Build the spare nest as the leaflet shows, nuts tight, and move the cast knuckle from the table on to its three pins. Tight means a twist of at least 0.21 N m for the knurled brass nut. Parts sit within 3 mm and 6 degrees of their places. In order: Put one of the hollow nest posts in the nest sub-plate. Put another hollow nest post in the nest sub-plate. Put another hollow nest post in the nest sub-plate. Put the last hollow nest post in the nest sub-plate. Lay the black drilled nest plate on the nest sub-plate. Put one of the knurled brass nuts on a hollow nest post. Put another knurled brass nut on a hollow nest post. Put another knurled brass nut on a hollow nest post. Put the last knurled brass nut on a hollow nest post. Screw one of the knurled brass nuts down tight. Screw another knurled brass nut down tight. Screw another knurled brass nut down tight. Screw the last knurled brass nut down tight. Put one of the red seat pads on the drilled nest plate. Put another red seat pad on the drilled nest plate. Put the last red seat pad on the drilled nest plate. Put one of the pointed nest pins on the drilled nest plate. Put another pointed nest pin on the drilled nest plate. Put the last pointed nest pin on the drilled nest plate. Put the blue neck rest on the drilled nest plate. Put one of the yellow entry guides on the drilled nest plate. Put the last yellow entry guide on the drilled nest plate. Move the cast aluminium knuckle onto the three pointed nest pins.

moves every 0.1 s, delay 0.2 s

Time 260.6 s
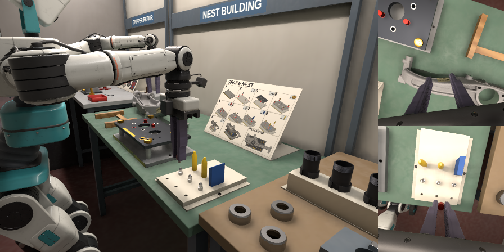C517 R493563413501600499555499417015e446501357 L455547578500600500415500552044e380485580

R474497549e520487521
R474498549e522488526
R474499549e523487531
R474500549e522486533
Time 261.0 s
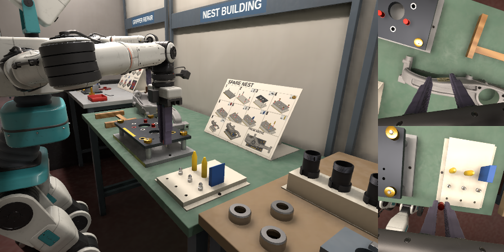C517 R481561435500600499555499417015e455496367 L455547578500600500415500552044e380485580

R474500549
R473500549
R474500549
R474500549
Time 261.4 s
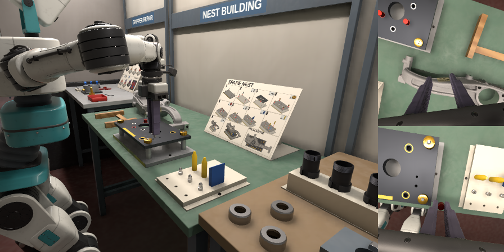C517 R468561459500600499555499417015e465490384 L455547578500600500415500552044e380485580

R474500549e511488551
R474500549e508490552
R474500549e504493553
R474501548
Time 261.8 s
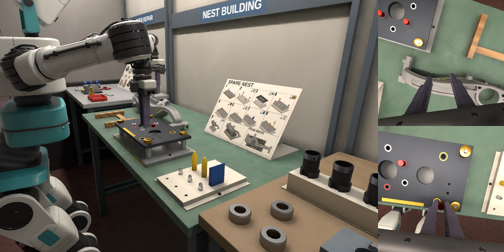C517 R457561480500600499555499417015e470486407 L455547578500600500415500552044e380485580

R474502549
R474503549
R477507542
R486515526
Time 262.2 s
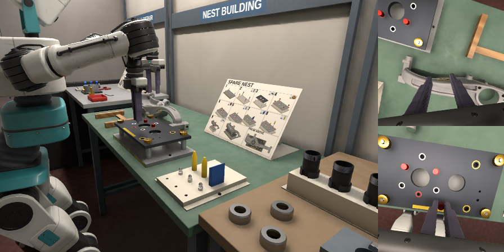C517 R445562501500600499555499417015e469485431 L455547578500600500415500552044e380485580

R495518512
R499511504
R500503500
hold
